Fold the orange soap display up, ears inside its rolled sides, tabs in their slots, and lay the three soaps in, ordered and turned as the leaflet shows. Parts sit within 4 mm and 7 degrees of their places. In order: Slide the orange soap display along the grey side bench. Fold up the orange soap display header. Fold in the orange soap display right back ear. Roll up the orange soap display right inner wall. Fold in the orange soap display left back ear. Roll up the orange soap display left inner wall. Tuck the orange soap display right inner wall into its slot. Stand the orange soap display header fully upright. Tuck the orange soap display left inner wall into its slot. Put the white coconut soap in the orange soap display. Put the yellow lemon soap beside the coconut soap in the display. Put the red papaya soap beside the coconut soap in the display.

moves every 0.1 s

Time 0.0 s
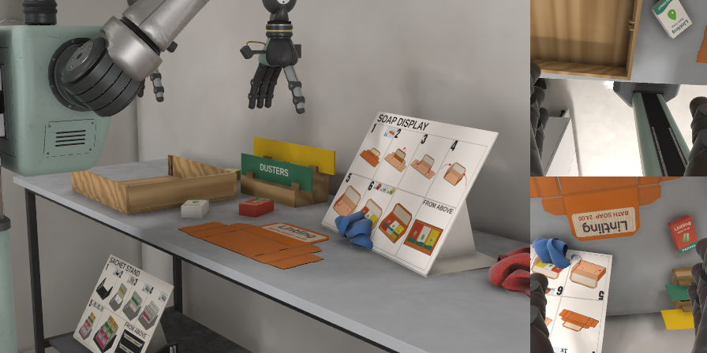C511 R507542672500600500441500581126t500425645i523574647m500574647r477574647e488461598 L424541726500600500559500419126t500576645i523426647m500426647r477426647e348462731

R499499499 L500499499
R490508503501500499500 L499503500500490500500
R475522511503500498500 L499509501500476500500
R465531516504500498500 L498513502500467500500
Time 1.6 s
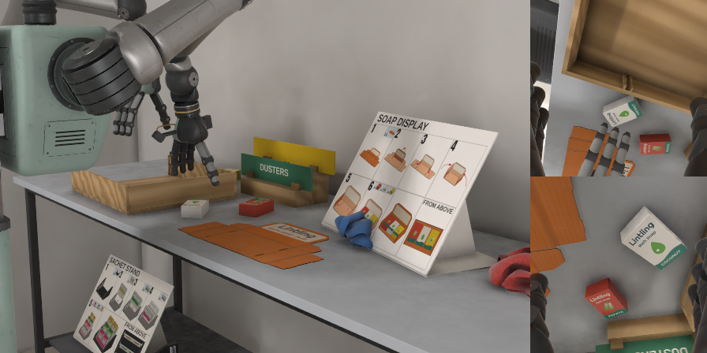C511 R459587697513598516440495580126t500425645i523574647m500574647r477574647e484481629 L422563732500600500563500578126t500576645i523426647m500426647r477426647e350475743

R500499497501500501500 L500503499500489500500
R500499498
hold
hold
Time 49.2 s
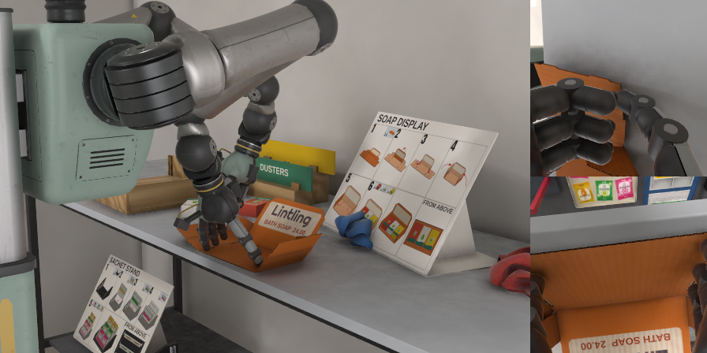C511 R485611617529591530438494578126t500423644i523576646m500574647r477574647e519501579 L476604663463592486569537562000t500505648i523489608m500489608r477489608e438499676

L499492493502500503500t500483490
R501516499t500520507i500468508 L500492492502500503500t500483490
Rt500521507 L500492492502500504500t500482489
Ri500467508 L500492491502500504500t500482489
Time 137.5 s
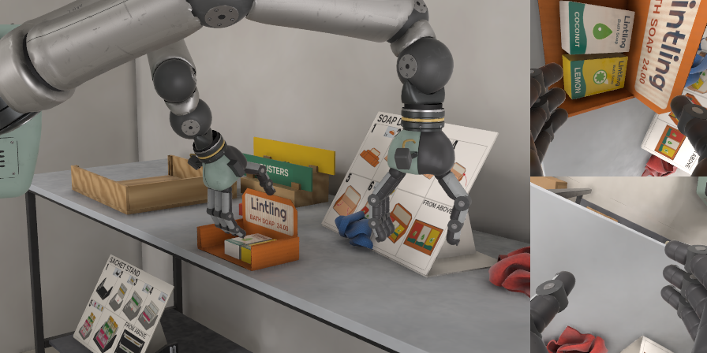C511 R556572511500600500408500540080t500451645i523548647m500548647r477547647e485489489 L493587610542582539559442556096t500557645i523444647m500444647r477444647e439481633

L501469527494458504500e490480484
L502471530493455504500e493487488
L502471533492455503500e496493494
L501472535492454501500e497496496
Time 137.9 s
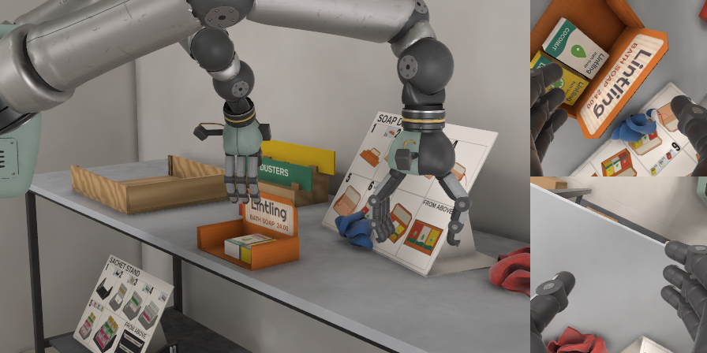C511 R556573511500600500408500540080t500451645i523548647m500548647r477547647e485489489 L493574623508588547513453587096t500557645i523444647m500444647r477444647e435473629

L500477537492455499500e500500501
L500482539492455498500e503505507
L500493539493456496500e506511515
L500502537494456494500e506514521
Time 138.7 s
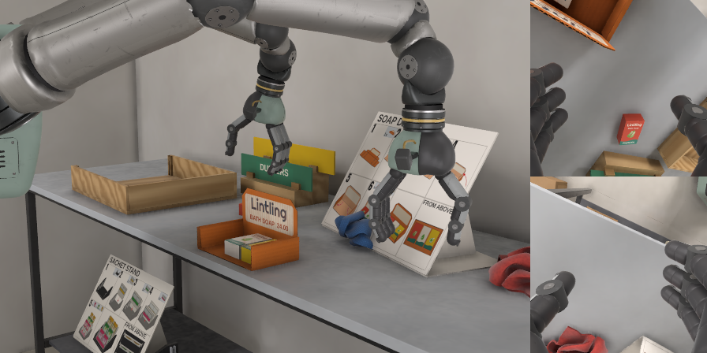C511 R556573511500600500408500540080t500451645i523548647m500548647r477547647e485489489 L494571656478597510409476532096t500557645i523444647m500444647r477444647e435481649

L497512541499456492500
L498511540502456492500
L498511540503455491500
L497512540503456491500
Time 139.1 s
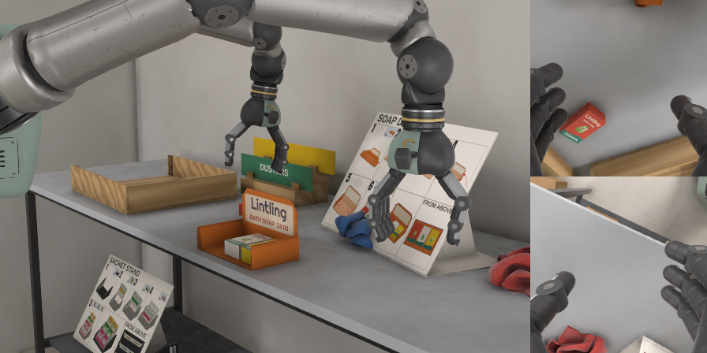C511 R556573511500600500408500540080t500451645i523548647m500548647r477547647e485489489 L494577674488599498407488466096t500557645i523444647m500444647r477444647e428488669

L497512541503459492500
L498512543503464493500e487515523
L499513546502475495500e496517513
L499514551502486497500
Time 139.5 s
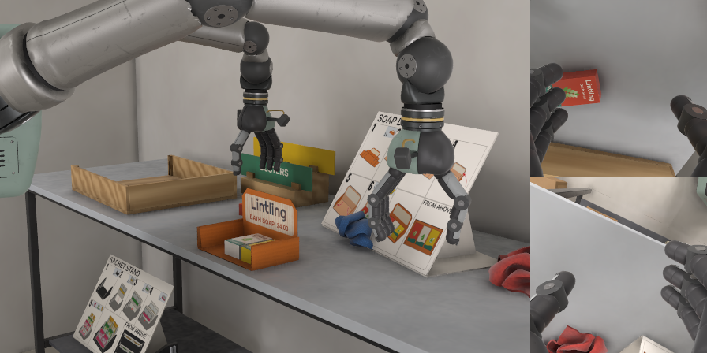C511 R556572511500600500408500540080t500451645i523548647m500548647r477547647e485489489 L493582694498600498436497423096t500557645i523444647m500444647r477444647e422495680

L499516553502491499500
L499515550502492499500
L499508530501495499500
hold
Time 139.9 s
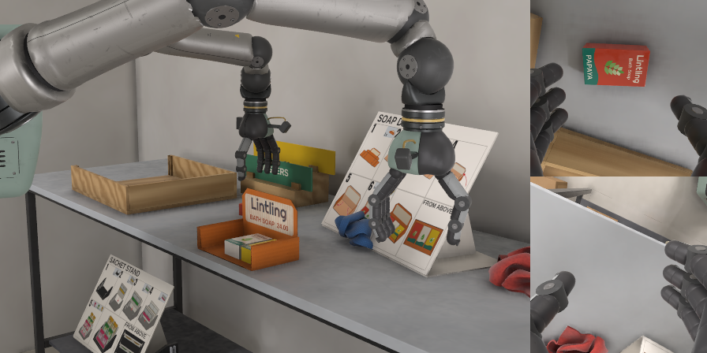C511 R556573511500600500408500540080t500451645i523548647m500548647r477547647e485489489 L493589714499600499446499416096t500557645i523444647m500444647r477444647e427505678

hold
hold
hold
hold
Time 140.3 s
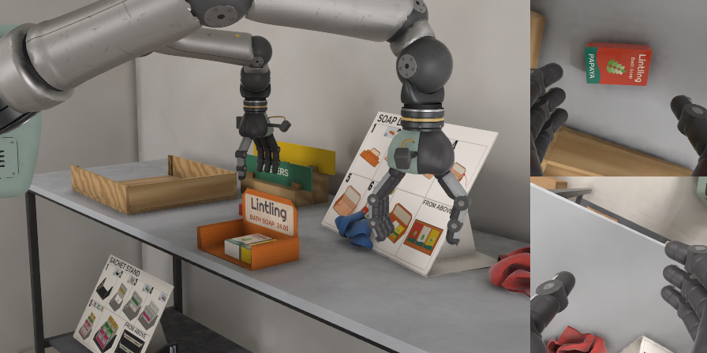C511 R556572511500600500408500540080t500451645i523548647m500548647r477547647e485489489 L493588713500600500446500416096t500557645i523444647m500444647r477444647e427504678

L498501499
L497501498
hold
L497499498
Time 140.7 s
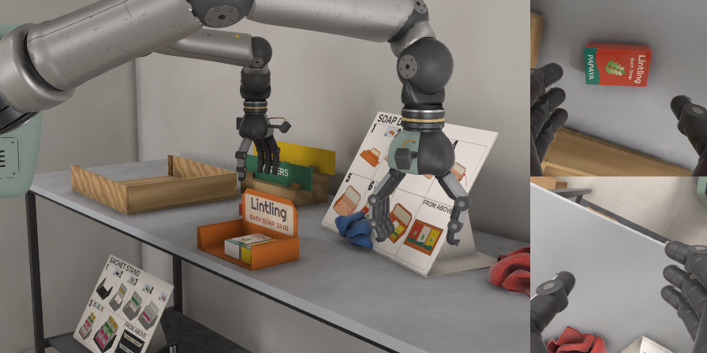C511 R556573511500600500408500540080t500451645i523548647m500548647r477547647e485489489 L493589713500600500446500416096t500557645i523444647m500444647r477444647e427504679

hold
hold
L499519500500499500500t500503500i500497500m500497500r500497500
L500537501500498499500
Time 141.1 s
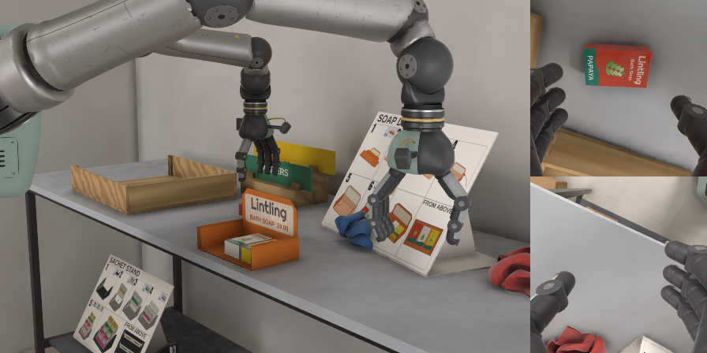C511 R556572511500600500408500540080t500451645i523548647m500548647r477547647e485489489 L493592713500600500446500416096t500558645i523444647m500444647r477444647e427506679

L500539501500498499500
L499529501
L498523499
L498519499
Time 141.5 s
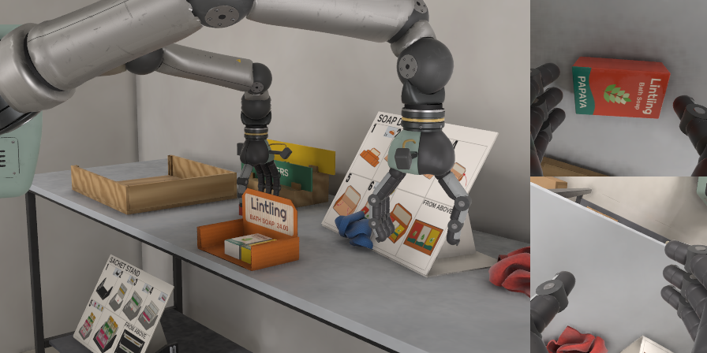C511 R556572511500600500408500540080t500451645i523548647m500548647r477547647e485489489 L494606714500600500448500415101t500560645i523442647m500442647r477442647e428515679

L498512499
L498504499
hold
hold
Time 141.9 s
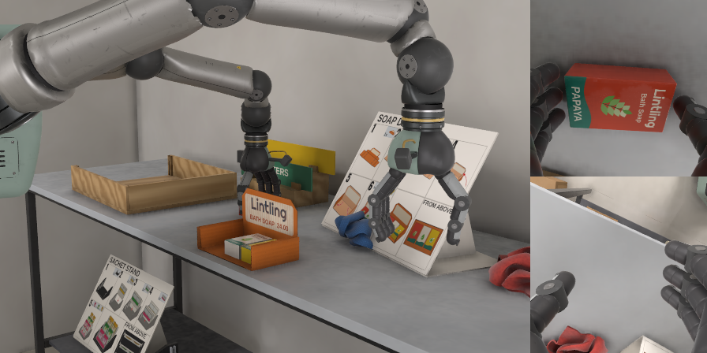C511 R556572511500600500408500540080t500451645i523548647m500548647r477547647e485489489 L494610713500600500448500415101t500560645i523441647m500442647r477442647e428517679

hold
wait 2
L497498500
hold
hold
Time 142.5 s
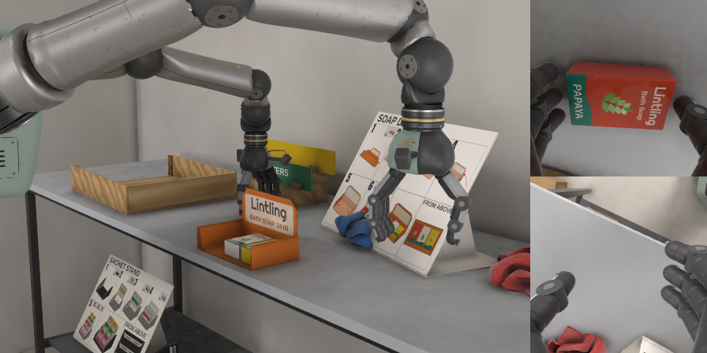C511 R556572511500600500408500540080t500451645i523548647m500548647r477547647e485489489 L494609714500600500448500415101t500560645i523442647m500442647r477442647e428517680

hold
Lt500495500i500502500m500502500r500502500
Lt500491500i500506500m500506500r500506500
Lt500488500i500509500m500509500r500509500
Li500511500m500511500r500511500
Lt500500501i500500499m500500499r500501500
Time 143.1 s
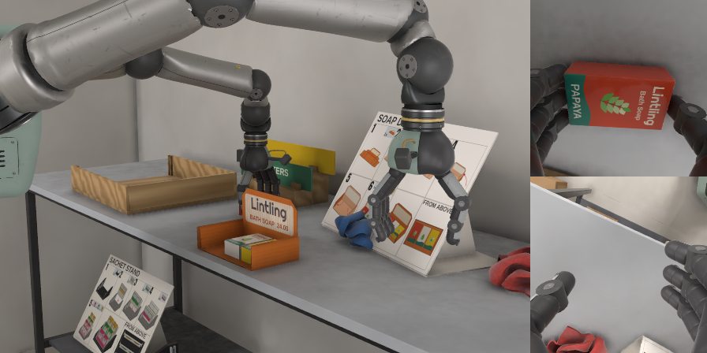C511 R556572511500600500408500540080t500451645i523548647m500548647r477547647e485489489 L494609714500600500448500415083t500551645i523450647m500450647r477450647e428517680

Lt500489500i500505500m500505500r500505500
Lt500474498i500511500m500511500r500511500
Lt500465495i500517500m500517500r500517500
Lt500468495r500517500
Lt500465493i500521499m500521499r500522499
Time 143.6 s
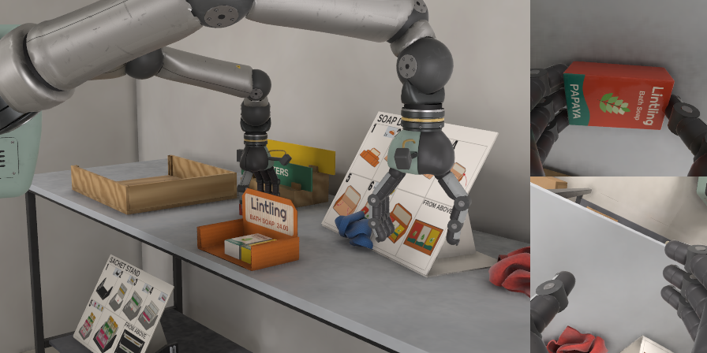C511 R556572511500600500408500540080t500451645i523548647m500548647r477547647e485489489 L494609714500600500448500415080t500548645i523450647m500450647r477450647e428517680

L498491499t500466493r500522498
L498475498t500467494i500520499m500520499r500520499
L495466494500506500500t500470495i500517499m500518499r500518499
L490470486500518500500t500473496i500516499m500516499r500516499
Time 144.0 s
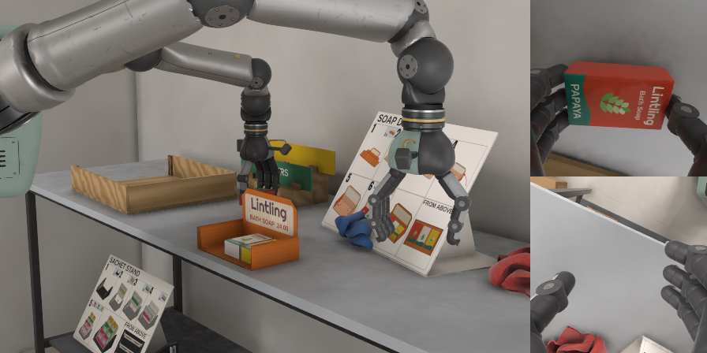C511 R556573511500600500408500540080t500451645i523548647m500548647r477547647e485489489 L494601713500600500445500417080t500548645i523451647m500451647r477451647e426511681

L486480477500530500500t500475496i500515499m500515499r500515499
L484489472500538501500t500476497i500514499m500514499
L483494468500543501500t500477498i500513500m500513500r500513500
L482495467499544500500t500478498i500511500m500511500r500512500
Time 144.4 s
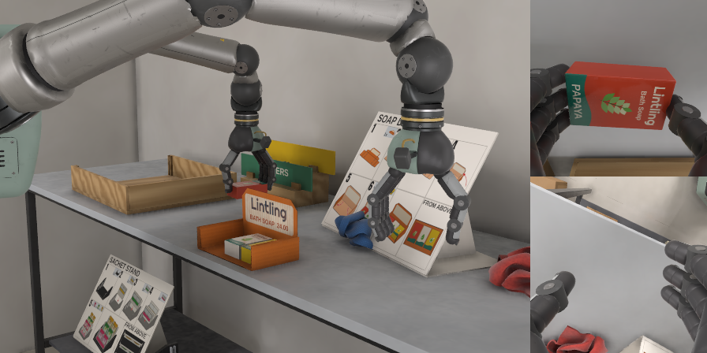C511 R556572511500600500408500540080t500451645i523548647m500548647r477547647e485489489 L488595701500600501410500457080t500549645i523451647m500452647r477452647e416501687

L482494467499545500500t500479498i500510500r500511500
L482494468500544501500t500480498m500510500
L482494467500544501500
L483495468499544501500r500511500
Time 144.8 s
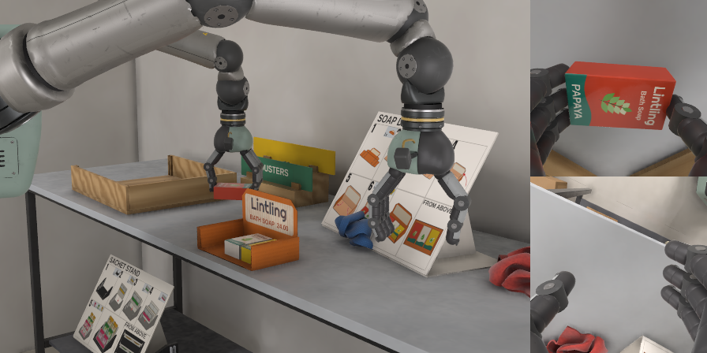C511 R556572511500600500408500540080t500451645i523548647m500548647r477547647e485489489 L481593689500600501401500516081t500550645i523451647m500451647r477451647e409495690

L483495467499545501500e493497503
L483494468499544500500i500510500
L483494468499544500500
L483494468500545500500
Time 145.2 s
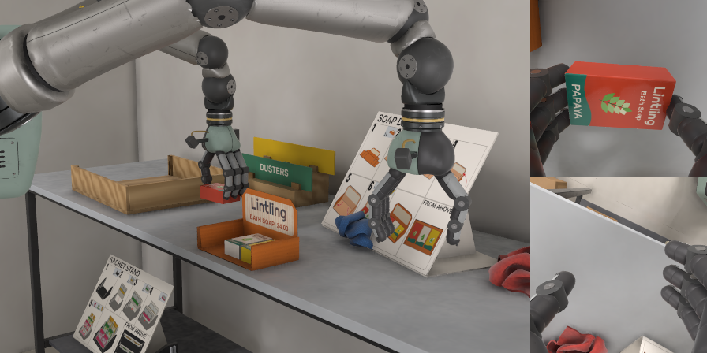C511 R556572511500600500408500540080t500451645i523548647m500548647r477547647e485489489 L474591675500600500433500574081t500550645i523451647m500451647r477451647e405492692

L483494468500544501500e500488495
L483494468499543501500e501487493
L483495469499544501500e502491495
L484495470500545500500e503499498
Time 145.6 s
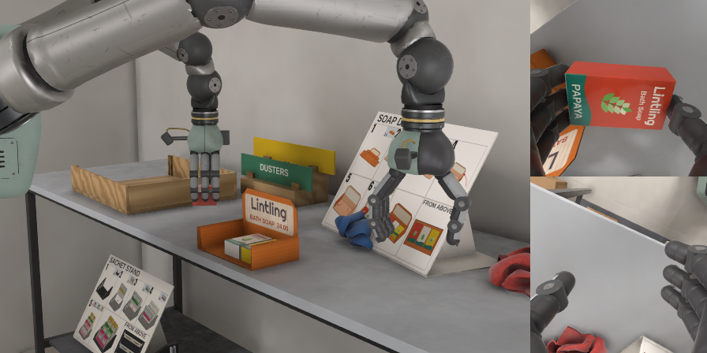C511 R556573511500600500408500540080t500451645i523548647m500548647r477547647e485489489 L466589659500600500504500600081t500550645i523451647m500451647r477451647e404487690

L488496471500543500500
L492497470500544500500
L501499468500541500500
L513502467499534501500
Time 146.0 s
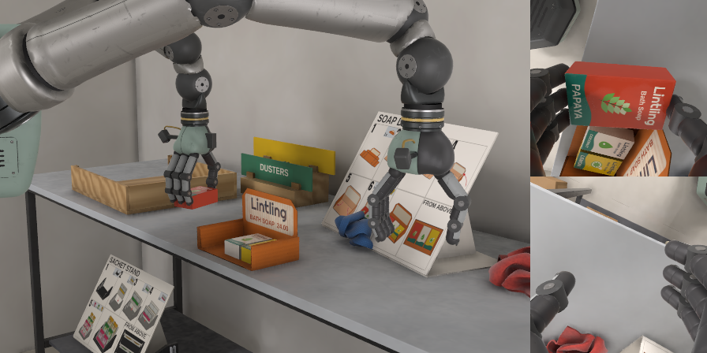C511 R556572511500600500408500540080t500451645i523548647m500548647r477547647e485489489 L464588645501600501564499577081t500550645i523451647m500451647r477451647e409485686

L523505465499524501500e534498470
L528506463500512500500
L521505471500504500500
L509501486
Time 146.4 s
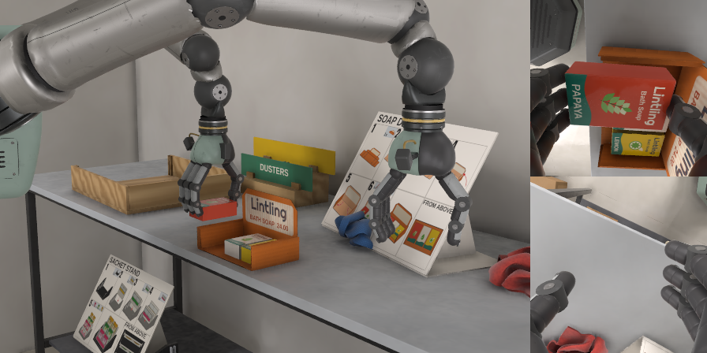C511 R556573511500600500408500540080t500451645i523548647m500548647r477547647e485489489 L474591630499600500580500560081t500550645i523451647m500451647r477451647e422486674

hold
hold
hold
hold
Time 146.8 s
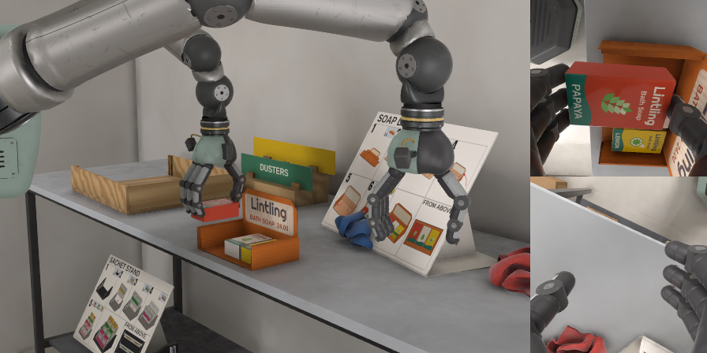C511 R556572511500600500408500540080t500451645i523548647m500548647r477547647e485489489 L475591630500600500580500560081t500550645i523451647m500451647r477451647e423486674

hold
L501499501
hold
hold
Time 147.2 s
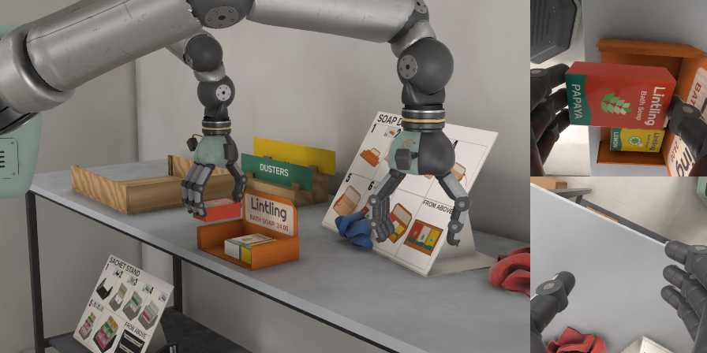C511 R556573511500600500408500540080t500451645i523548647m500548647r477547647e485489489 L475591630500600500580500560081t500550645i523451647m500451647r477451647e423486673

hold
hold
L503510502
L506520503500499499500
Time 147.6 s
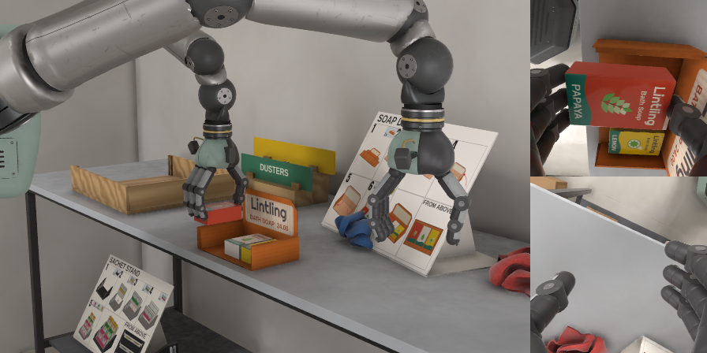C511 R556572511500600500408500540080t500451645i523548647m500548647r477547647e485489489 L476594630500600500580500560081t500550645i523451647m500451647r477451647e424487673

L505523502
L501521501
L499521501
L498520501e508511496
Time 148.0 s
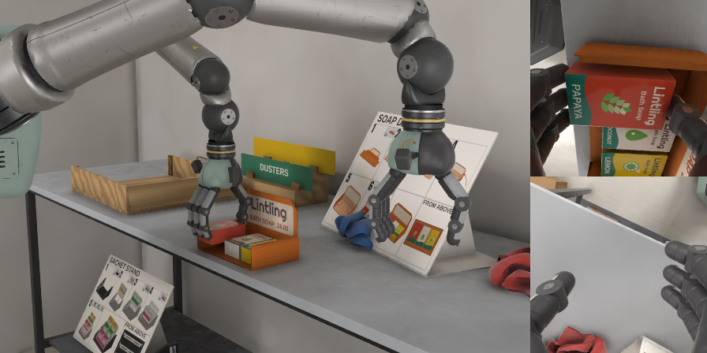C511 R556573511500600500408500540080t500451645i523548647m500548647r477547647e485489489 L478604631500600500579500561081t500550645i523451647m500451647r477451647e427493673

L498516500
L499512500
hold
L498501501
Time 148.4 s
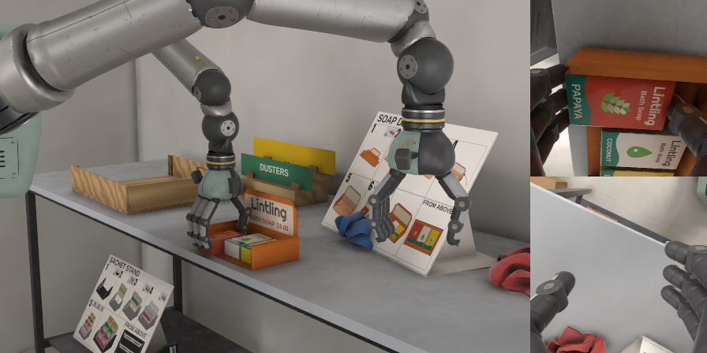C511 R556573511500600500408500540080t500451645i523548647m500548647r477547647e485489489 L478609631500600500579500561081t500550645i523451647m500451647r477451647e429496672

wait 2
Lt500485499i500507500m500507500r500508500
Lt500495500i500502500m500503500r500503500
Lt500501500i500499500m500499500r500499500
hold
Li500499500m500499500r500499500
Lt500501500i500499500m500499500r500499500
Lt500503500i500497500m500497500r500497500
Lt500507500i500494500m500494500r500494500
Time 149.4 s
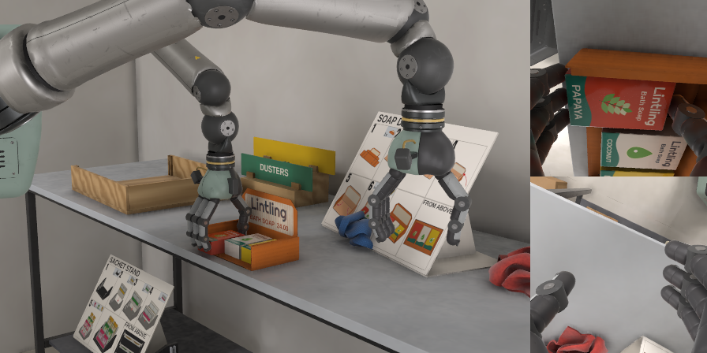C511 R556573511500600500408500540080t500451645i523548647m500548647r477547647e485489489 L478609631500600500579500561087t500553645i523448647m500449647r477449647e429496673

hold
Lt500504500i500497500m500497500r500497500
Lt500501500
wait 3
L499499500
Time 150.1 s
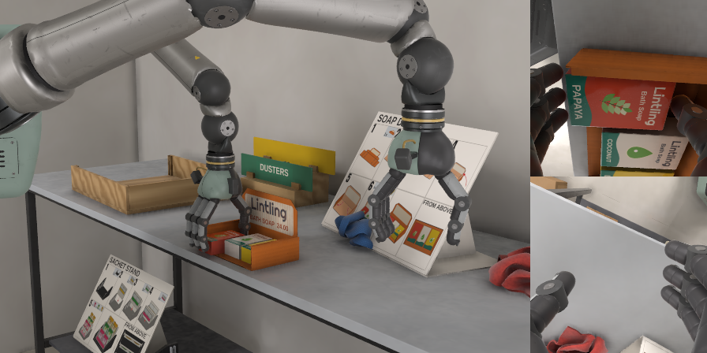C511 R556573511500600500408500540080t500451645i523548647m500548647r477547647e485489489 L478609631500600500579500561095t500557645i523444647m500445647r477445647e429496673

L500499499
L501497498501500498500
L501491499507500491500
L501484501514499483500
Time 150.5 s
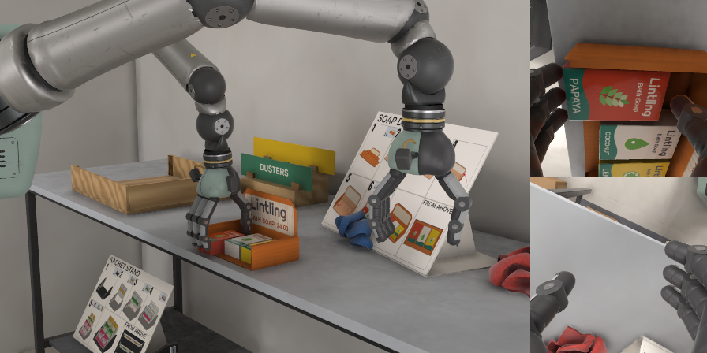C511 R556573511500600500408500540080t500451645i523548647m500548647r477547647e485489489 L479607630506600504579492560095t500557645i523444647m500445647r477445647e429494672

L501483502517499479500
L503487503517500478500
L503490504517500477500
L503492504515500480500e518495464
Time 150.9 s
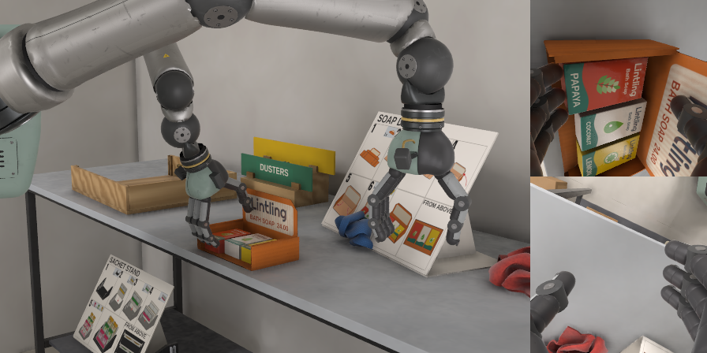C511 R556572511500600500408500540080t500451645i523548647m500548647r477547647e485489489 L481601632537588529570453554095t500557645i523444647m500444647r477445647e433489662

L501495502510501487500
hold
hold
hold
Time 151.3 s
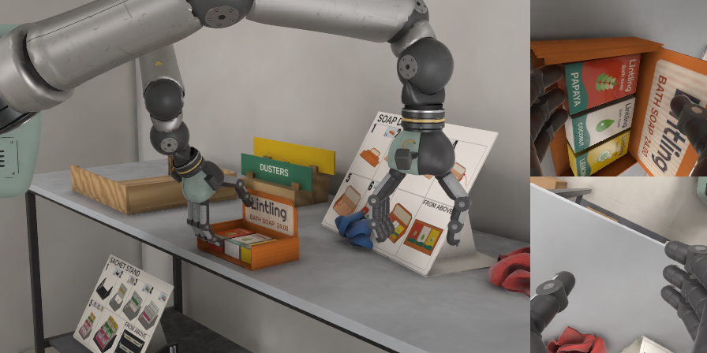C511 R556573511500600500408500540080t500451645i523548647m500548647r477547647e485489489 L481600632547581536564441549095t500557645i523444647m500444647r477445647e436488655

hold
hold
hold
hold
L498499501
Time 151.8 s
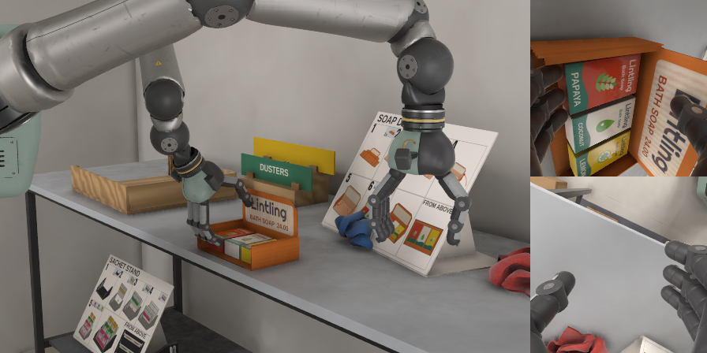C511 R556573511500600500408500540080t500451645i523548647m500548647r477547647e485489489 L481600632547581536564441549095t500557645i523444647m500444647r477445647e436488655

hold
hold
L493495496
L488489492
